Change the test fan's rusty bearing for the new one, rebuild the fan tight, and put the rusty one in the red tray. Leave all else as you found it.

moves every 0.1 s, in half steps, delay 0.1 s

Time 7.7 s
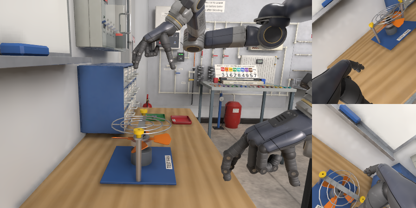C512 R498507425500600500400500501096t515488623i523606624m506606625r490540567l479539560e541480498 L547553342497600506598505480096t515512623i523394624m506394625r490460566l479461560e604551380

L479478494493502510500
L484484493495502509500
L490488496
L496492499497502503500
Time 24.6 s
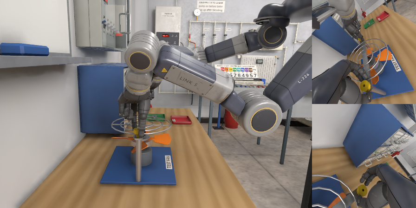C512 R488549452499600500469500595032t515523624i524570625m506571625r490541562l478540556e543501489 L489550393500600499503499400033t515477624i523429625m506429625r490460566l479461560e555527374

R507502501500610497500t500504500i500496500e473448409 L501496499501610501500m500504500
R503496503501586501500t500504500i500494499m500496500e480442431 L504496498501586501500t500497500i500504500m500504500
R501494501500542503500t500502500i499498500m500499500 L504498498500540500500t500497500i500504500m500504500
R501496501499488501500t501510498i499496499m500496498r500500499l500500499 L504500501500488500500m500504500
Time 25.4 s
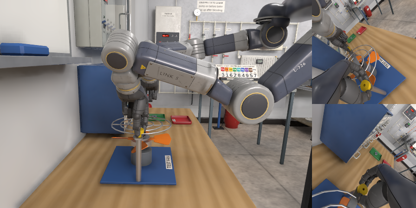C512 R488549451500600500467500594020t516529624i524563625m506565625r490540563l479539557e540491491 L489550393500600500506500400022t515472624i524436625m506434625r490460565l479461559e556528374

R503500503500380500500t501524491i498489496m500490496l500500498e530478605 L503500503500382500500t503474491i498513496m499514494
R503498503500380500500r500500497l500500498 L503498503500382500500m499514494r500500497l501499497
R506498503500380500500t500524491l500500498e551480606 L502498504500382500500t504474491i498512496m499515494r500500497l501500497
R504498504500384500500r500501497l500501498 L500498503500386500500t504475491l500500498
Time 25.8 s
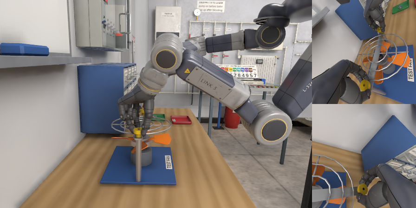C512 R489550451500600500406500534019t517530624i524564625m506565624r490540559l479539554e548486513 L489550393500600500582500442019t515471624i524437625m506435625r491460561l479460556e572540381

R504498504500396500500e552484576 L501498501500398500500t504476491i498512496r500500497l500500498
R503500503499408501500t499522492r500501498l500501498e538472553 L501498501500410500500t503479492i498511496m500513495l500500498
R503500503499418501500 L500498503500418500500t503481494i498510497m500512496r499499497l500499498
R503498503500426500500 L500498503500426500500t502482494i498509497m500511496l500499498
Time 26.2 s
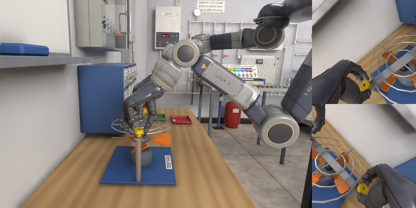C512 R489550451500600500406501465019t516531623i524564625m506566625r490541557l478541551e557481525 L488550393499600500600501509019t515471624i524437625m505435625r490460558l479460553e578542387

R503498503500432500500t500521492r500501499l500501499e515500517 L501498501500434500500t502483495
R502498504499436501500 L501498501499436499500t502485496i498508498m500510497r500499499l500499499e487484532
R502498504499434501500m499488495r500501499 L501498501500434497500l500499499
R501498501499432501500e498562487 L501500501501432499500t502485496i499508498r500499499
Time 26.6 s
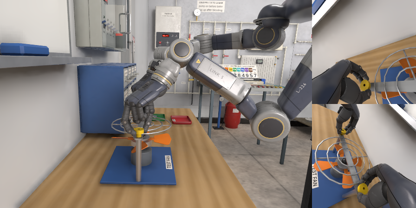C512 R489549452500600500434500424019t515531623i524564625m506566625r490542556l478542551e559484527 L488549393500600500583500555020t515471624i523437625m505435626r490458557l478459551e576539393

R501498501500430500500e491576472 L501500501500432500500t502486496i499507498m501509496r500499499
R500498503500422500500e479572453 L501500501500426500500t501488497i499506498m501508497r500499499
R500498503500408500500 L501500501501410499500t501489497m500507497
R500500503500398500500 L501500501501398499500m500508497
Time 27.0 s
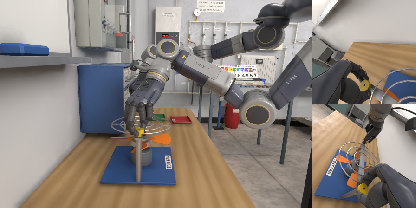C512 R489549452500600500488500401019t515531623i524564625m506566625r490542556l478542550e555497518 L488549393499600500539500592021t515471624i524437625m506435626r490457556l478458551e569531400

R500500503500396500500 L501500501501396499500t502488497
R501498501501402501500t501518494i499490497m500490496r500501500 L503500500501402499500t502489497m500508497
R503498500501438501500t500507498i499496499m500496499 L503498500501438499500t501496499i500502499m500503499
R503498500500484500500t500499500i500501500m500501500r500499500 L503498503501486499500t500501500i500499500m500499500
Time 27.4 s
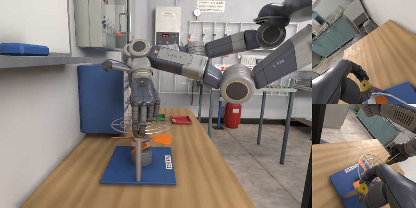C512 R489550452500600500550500414020t515530624i524564625m506566624r490543556l478542550e543493499 L488549392500600499475500597021t515472624i524437625m507434626r490457556l478458551e557515405

R504498501500538500500t500499500i500503500m500502500r500499500 L503500503501538499500t500502500i500498500m500498500
R504500501503580500500t500498500i500503500m500503500e548526586 L503500503500580500500t500503500i500497500m500497500
R504500501501600501500t500497500i500504500m500503500 L504500501500600500500t500505500i500496500m500497500
R504498498500604500500m500502500e562516586 L504498501500604500500i500495500m500497500r500502503l501502502
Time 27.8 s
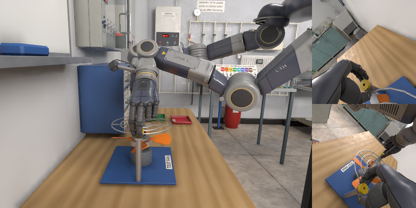C512 R489550453500600501505501400027t515527624i524568625m506571625r490542556l478542550e552498514 L488550393500600500523500597028t515475624i524433625m507430626r490457556l478458551e566527402

R501496496499602501500i500502500 L503498500500598500500r500502506l501502505
R501498496499590501500 L501500499500588500500r500501505l501502505
R501498496499580501500t500499500i500499500e524480533 L503500497500580500500r500500503l500501503
R501498496500576500500t500498500i500500501m500499500r500498503l500500503e512482519 L503498497500576500500r500500502l500500502
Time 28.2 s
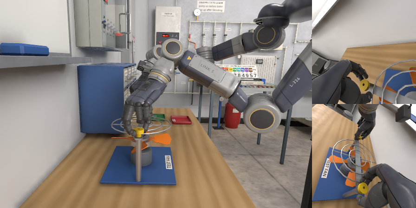C512 R489550452500600501441500419030t515526624i524570625m506571625r490542556l478542550e561496526 L488550393500600500579500561033t515477624i524429625m507429626r490459561l479461556e575538394

R501498496500576500500 L503498497500576500500r500500502l500500502
R503500497499576499500 L503500497500574500500r500500502
R501498499499576501500r500499503l501498503 L503500497501574501500r500500502l500500502
R499500499500584500500i500501499r500501504l501499503 L504500498501582501500r500500502
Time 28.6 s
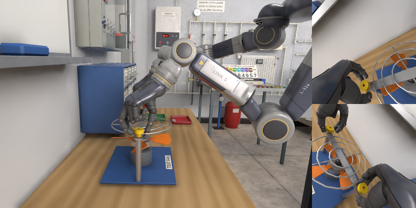C512 R489549452500600500407500463031t515524624i524570626m506570625r490540559l478541554e560495526 L488550393500600500600500509033t515477624i524429625m507429626r490459564l479461558e578542387

R500500497500592500500t500499501r500500504l500500503e462514450 L504500498500590500500r500500502
R499498499500602500500i500501500r500501503l500500502 L503500497500600500500
R499498499501610501500m501501500r500500502l500500502e444510414 L503498497500610500500
R499500499501618499500r500500503l501499503 L503498497500616500500
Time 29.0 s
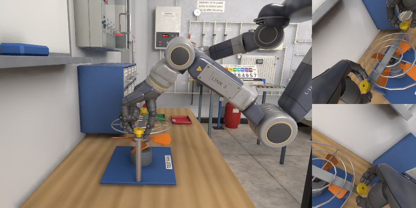C512 R489550452500600499407500536033t514523624i524571625m506570625r491540564l478540557e551498512 L489550393500600500580500440033t515477624i524429625m507429626r490459566l478461559e571540381

R499498499501620499500e449508388 L501498499500620500500e424448472
R503500500501620499500l500499501 L501498499500620500500
R501498501501620499500 L503498500501620501500
R504500501501616499500t501506500i500494500m500496500e474486393 L503498497501616501500t500496500i500505500m500506499
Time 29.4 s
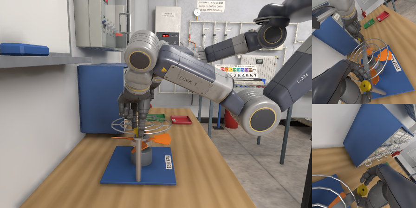C512 R488549452500600499469500595033t514523625i524571626m507571625r491540566l478539559e543501489 L489550393500600500503500400033t515477624i524429625m507429626r490459566l478461559e555527374

R507502501501612499500e473446409 L503498497500610500500
R503498503500588500500t500505500i500494500m500496501e480440431 L504498498500586500500i500505500m500506499
R500494503499546501500t500500499m500496501 L504498498500544500500t500497500i499504500m500504500
Rt501504499m500499500 Lt500497500m500499500
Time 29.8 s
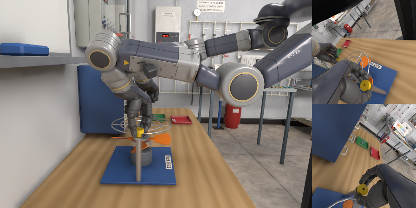C512 R488550452500600500530500595024t515526625i524564626m507566626r491540566l478539559e539492475 L489549392500600500445500416024t515473624i524435625m507434625r490459566l478461559e545512371

R504498501500500500500t501512497i499495498m500497498r499500498l501500499 Lt500497500i500501500
Rt502517496i499493498m499495497r500500497l501500497 Lt501493498i500504498m499505498
Rt501515496i499494498r500500497 Lt502484496i499508498m499510497r500500497l501499498
Rt501516495i499493498m500494498r500500497l501500497 L503498503500500500500t502485496i499508498m499511497
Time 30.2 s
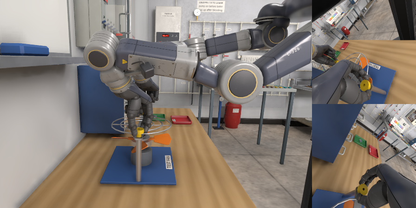C512 R488550452500600500530500595020t515529624i524563625m506565625r490540563l479539557e539492475 L489550392500600500445500417021t515471624i524437625m506434625r490459565l479461559e545512371

R504498504500494500500t501518494i499491497m500493497r500500497 L503498503500496500500t502483495i498509498m500511496r500500497l501499497
R503498503500460500500t501521493i498490497m500492497r500500497l500500498 L503498503500460500500r500500497
R503498503500418500500t501524492i498489496m499491496r500500497l500500498e503496566 L503498503500418500500m500511496l500500498
R504498501500392500500t502525491i498489496l500500498 L503498503499392501500t501481494i499509497r500500497l500500498
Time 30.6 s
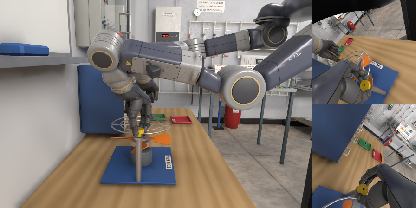C512 R488550451500600500500500600019t515529624i523563625m506565624r490540560l479539554e539492482 L489549392500600500472500404020t515471624i523437625m506435625r490459561l479460555e550520372

R504498501500384500500t502524491r500501497l500501498e516484597 L503500503500384500500t501479493i499510497m499512496l500500498
R506498503500382500500t501523492m500492497 L503500503500382500500t501477492i498511496m499513495r500500497l500499498
R504498504500380500500t500522492l500501499e534476607 L503498503500382500500t502478493i498510497l500499498e575560537
R504498504500380500500t500521493i498490497r499501499l500501499 L502500504500382500500t502480493i498509497m500512495r499499498l500499498
